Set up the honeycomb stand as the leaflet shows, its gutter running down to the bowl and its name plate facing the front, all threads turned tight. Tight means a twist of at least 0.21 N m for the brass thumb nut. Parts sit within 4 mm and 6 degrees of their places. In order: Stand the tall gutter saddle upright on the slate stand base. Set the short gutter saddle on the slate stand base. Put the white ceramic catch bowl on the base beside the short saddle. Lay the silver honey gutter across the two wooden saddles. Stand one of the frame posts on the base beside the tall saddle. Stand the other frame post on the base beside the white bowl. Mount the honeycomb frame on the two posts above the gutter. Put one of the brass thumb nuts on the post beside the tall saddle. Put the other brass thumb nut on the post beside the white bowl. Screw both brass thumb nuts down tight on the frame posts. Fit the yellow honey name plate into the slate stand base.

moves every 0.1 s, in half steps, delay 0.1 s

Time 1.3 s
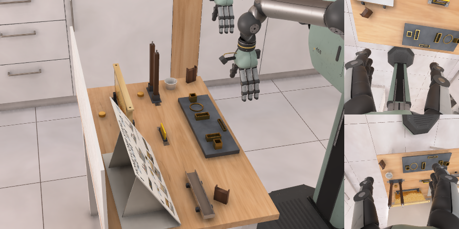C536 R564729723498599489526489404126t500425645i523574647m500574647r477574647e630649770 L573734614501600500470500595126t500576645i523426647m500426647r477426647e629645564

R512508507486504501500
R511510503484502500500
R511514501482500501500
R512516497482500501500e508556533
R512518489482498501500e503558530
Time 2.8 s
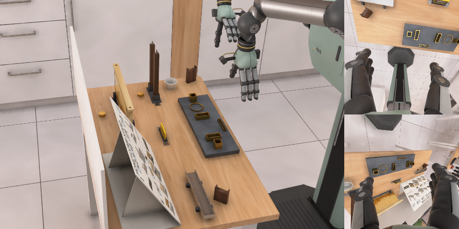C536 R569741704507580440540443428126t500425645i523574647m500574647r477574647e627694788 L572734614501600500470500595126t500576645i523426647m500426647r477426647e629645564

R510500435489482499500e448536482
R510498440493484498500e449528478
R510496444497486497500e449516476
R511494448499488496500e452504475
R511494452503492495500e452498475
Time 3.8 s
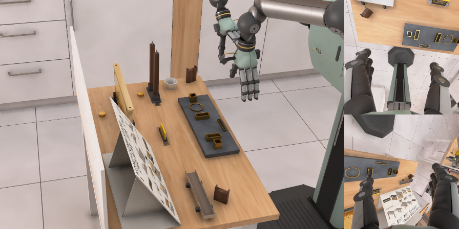C536 R574740676527578443552438441126t500425645i523574647m500574647r477574647e601699775 L572734613501600500470500595126t500576645i523426647m500426647r477426647e629645564

R507494480516496500500e467458469
R506494484517498502500e473454468
R504494491517500504500e481454472
R501494498519502503500e485450475
R499492502519504503500e489446472
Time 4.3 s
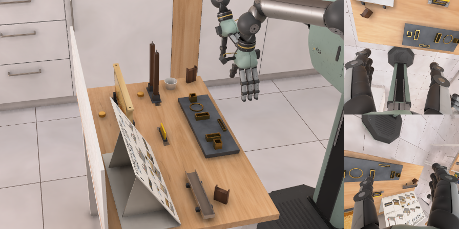C536 R575740672528585456554448433126t500425645i523574647m500574647r477574647e594688768 L572734613501600500470500595126t500576645i523426647m500426647r477426647e629645564

R495490505520504505500e491448473
R494490510520506507500e497446474
R491488515520508507500e502446477
R490486517518508508500e507446478
R490486519518508508500e510448481
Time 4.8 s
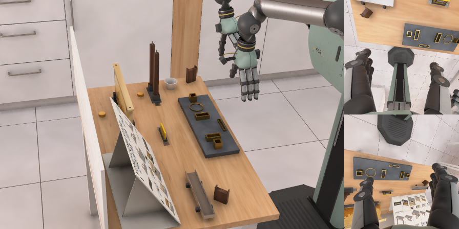C536 R572738675521594472552465422126t500425645i523574647m500574647r477574647e593673761 L572734613501600500470500595126t500576645i523426647m500426647r477426647e629645564

R491486523517510508500e514452482
R489484523517512508500e516454483
R489482523517512508500e516456483
R490482525514512507500e517458485
R490482525512512507500e519462487
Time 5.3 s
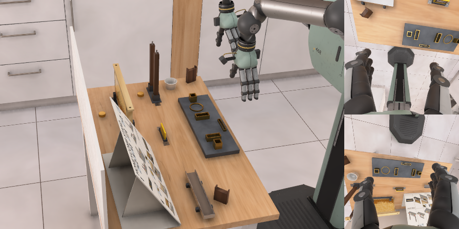C536 R568734682512598486545482413126t500425645i523574647m500574647r477574647e598660757 L573734614501600500470500595126t500576645i523426647m500426647r477426647e629645564

R492484525512510507500e519466487
R494484524510510508500e518470489
R493482522510510508500e516472490
R495484520508510506500e516476490
R496486517507508504500e514480490
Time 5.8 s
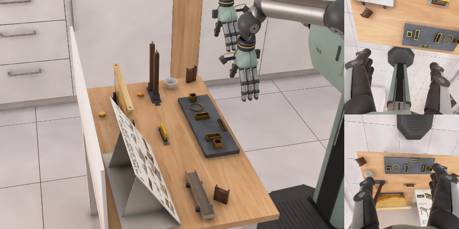C536 R565730689504600495537494407126t500425645i523574647m500574647r477574647e604651756 L573734614501600500470500595126t500576645i523426647m500426647r477426647e629645564

R499488513505506505500e510484491
R499490511505506503500e509486494
R500492508505504503500e507488494
R501494506502502501500
hold
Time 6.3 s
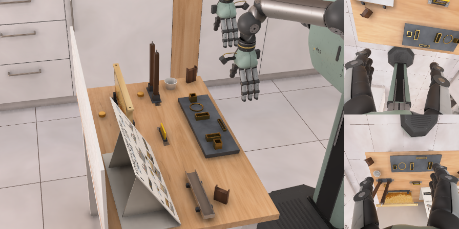C536 R564727693500600500531499405126t500425645i523574647m500574647r477574647e607647754 L573734614501600500470500595126t500576645i523426647m500426647r477426647e629645564

hold
hold
hold
R503496497
R505496497
hold
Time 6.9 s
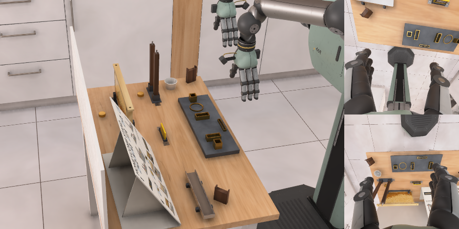C536 R563727694500600500531500405126t500425645i523574647m500574647r477574647e608647754 L572734614501600500470500595126t500576645i523426647m500426647r477426647e629645564

hold
R504498499
hold
R504496499 L504496499
R503486497e499486496 L504488499e498490500
R503472497e499472494 L504474499e498476500
R504460499e497462497 L503462497e498466500
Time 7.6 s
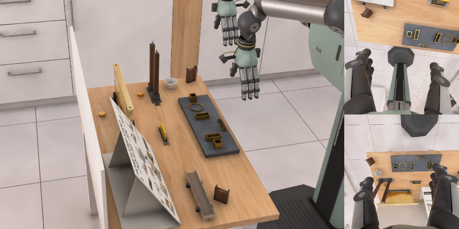C536 R564726693500600500531500405126t500425645i523574647m500574647r477574647e608646754 L573733614501600500470500595126t500576645i523426647m500426647r477426647e629644564

R504452499e499458496 L503452497e499460502
R502448500e499456494 L502448500e501456504
R504454499e497458495 L502454500e499458504
R504458499e497458497 L502458500e499460502
R501458498e497458497 L504458499e498462500
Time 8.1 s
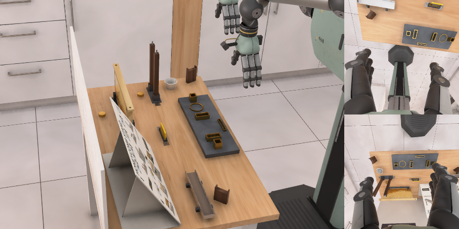C536 R564712693500600500531500405126t500425645i523574647m500574647r477574647e608635754 L573719614501600500470500595126t500576645i523426647m500426647r477426647e629633564

R503458497e497460497 L503460497e498462500
R504460499e495460497 L503462497e496462501
R504458499e497458497 L504458499e496460501
R504458499e497458497 L504456499e499460502
R504460499e497460497 L504460499e499462502
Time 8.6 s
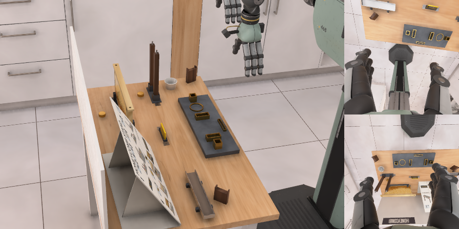C536 R564702693500600500531500405126t500425645i523574647m500574647r477574647e608623754 L573709614501600500470500595126t500576645i523426647m500426647r477426647e629622564

R504464499e495462497 L502464500e496464501
R503474497e491468498 L501476498e491472498
L503488497
hold
hold
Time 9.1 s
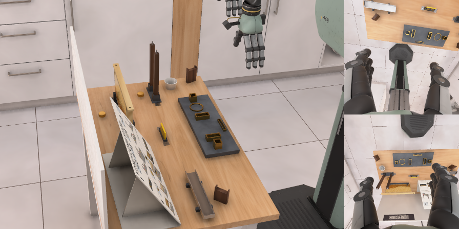C536 R564695693501600500531500405126t500425645i523574647m500574647r477574647e608615754 L573702613501600500470500595126t500576645i523426647m500426647r477426647e629613564

hold
hold
R499516511t500501500i500499500m500499500r500499500 L504498499t500498500i500502500m500502500r500502500
R492540525500496500500t500505500i500495500m500495500r500495500 Lt500495500i500505500m500505500r500505500
R485562537500494500500t500508500i500492500m500492500r500492500e478546528 Lt500492500i500508500m500508500r500508500
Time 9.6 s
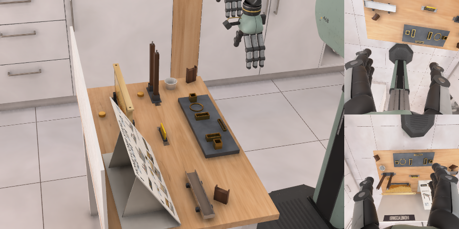C536 R563698695500600500531500405126t500425645i523573647m500573647r477573647e607616755 L573702613501600500470500595126t500574645i523427647m500427647r477427647e629613564

R480576544500492500500t500510500i500490500m500490500r500490500e474562535 Lt500490500i500510500m500510500r500510500
R479584549500492500500t500510500i500490500m500490500r500490500e480560534 Lt500490500i500510500m500510500r500510500
R482584550498492500500t500508500i500490500m500490500r500489500e486562533 Lt500491500i500511500m500511500r500511500
R483582548498492500500t500507499i500489499m500489499r500489499e486568533 Lt500493500i500511500m500511500r500511500
R483580548500492502500t500506499i500489499m500489499r500489499 Lt500494500i500511500m500511500r500511500
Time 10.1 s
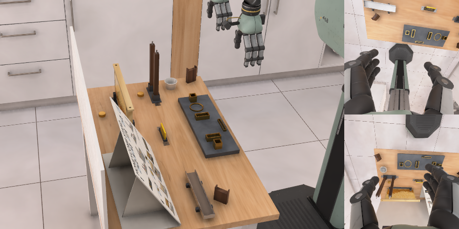C536 R557718707501600499538498407104t500438646i523559647m500559647r477559647e603632765 L572702614501600500470500595103t500562645i523441647m500441647r477441647e629613564

R481582548500492502500t500506500i500489500m500489500r500490500e491558523 Lt500494500i500511500m500511500r500511500
R481582548500492500500t500507499i500490500m500490500r500490500e493562522 Lt500493500i500511500m500511500r500511500
R479582549500492500500t500508499i500489500m500489500r500489500e493570520 Lt500492499i500511500m500511500r500511500
R479580549499492502500t500510500i500489500m500489500r500488500e496570517 Lt500491499i500512500m500512500r500512500
R482582550499492502500t500510500i500488500m500488500r500488500e500562515 Lt500490500i500512500m500512500r500512500
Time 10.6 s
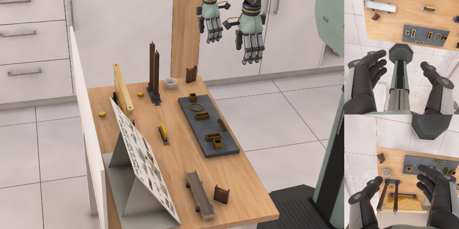C536 R551741720502600498545497411078t500447645i523543646m500543646r477543646e600650771 L573702614501600500470500595078t500553646i523458647m500458647r477458647e629613563

R482580550500492502500t500510500i500488500m500488500r500488500e499554511 Lt500490500i500512500m500512500r500512500
R481580548500492502500t500510500i500489500m500489500r500489500e495548503 Lt500490500i500506500m500506500r500506500
R481582548498492500500t500510500i500495500m500495500r500495500e494538501 Lt500490500i500505500m500505500r500505500
R479580549498492500500t500511500i500496500m500496500r500496500e488540495 Lt500490500i500504500m500504500r500504500
R480580551500492502500t500511500e488540495 Lt500489500
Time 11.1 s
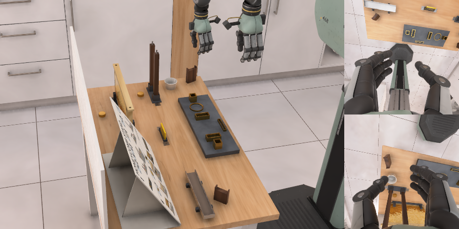C536 R544767735503600496552496415048t500462645i523527646m500527646r477527646e600664774 L573702614501600500470500595049t500539645i523472647m500472647r477472647e629614563

R480582551500492502500t500502500e485536489 Lt500499500e499504504
R479576547499492502500t500510498i500493499m500493499r500494499e480532485 Lt500493498i500505499m500505499r500505499
R487558536499494502500t500502500i500499500m500499500r500499500e482526486 Lt500498500i500501500m500501500r500501500
R492538525500496502500t500505500i500501500m500501500r500501500e487522489 Lt500495500
R497520511t500507499i500499500m500499500r500498500e489510490 Lt500499500i500499500m500499500r500499500
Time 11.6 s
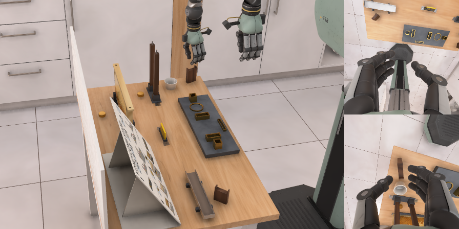C536 R538786747503600496558495418034t500471644i523522646m500522646r477522646e596674772 L572702614501600500470500595037t500531645i523476647m500476647r477476647e629613563

Rt500502500i500502500m500502500r500502500 Lt500491498i500504499m500504499r500504499
Lt500497500i500499500m500499500r500499500
hold
hold
hold
hold
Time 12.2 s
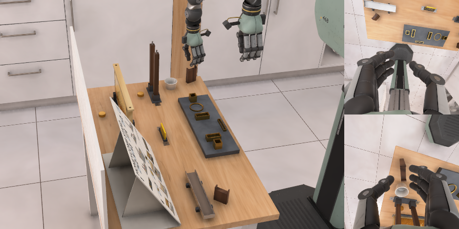C536 R538789748502600496558495419034t500474644i523525646m500525646r477525646e596675771 L573702614501600500470500595034t500526645i523475647m500475647r477475647e629613563

L505498497
hold
hold
hold
R503506497 L504498499
R503514495
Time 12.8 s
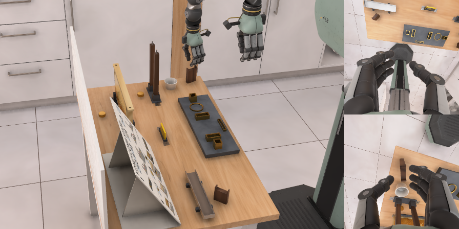C536 R538789748502600496558495419034t500474644i523525646m500525646r477525646e596675771 L573702613501600500470500595034t500527645i523475647m500475647r477475647e629613563

R502522491498502500500
R502530491
R502534493
R501536496
R503528497
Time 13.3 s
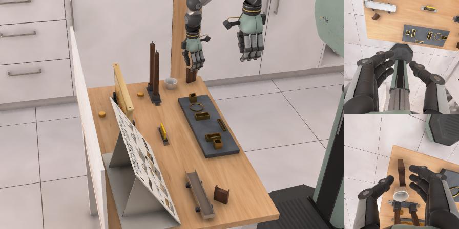C536 R538795747502600495557494418034t500474644i523525646m500525646r477525646e593678768 L573701613501600500470500595034t500527645i523475647m500475647r477475647e629613563

R503518497
R502508500
hold
hold
Rt500501500i500499500m500499500r500499500
Rt500504500i500496500m500496500r500496500
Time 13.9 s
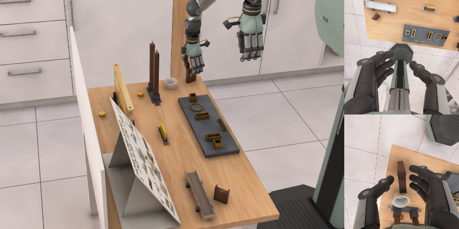C536 R538801746502600495557494418034t500474644i523525646m500525646r477525646e592680767 L573701613501600500470500595034t500527645i523475647m500475647r477475647e629613563

hold
Rt500504500i500496500m500496500r500496500
Rt500504500i500496500m500496500r500496500
Rt500504500i500496500m500496500r500496500
Rt500504500i500496500m500496500r500496500
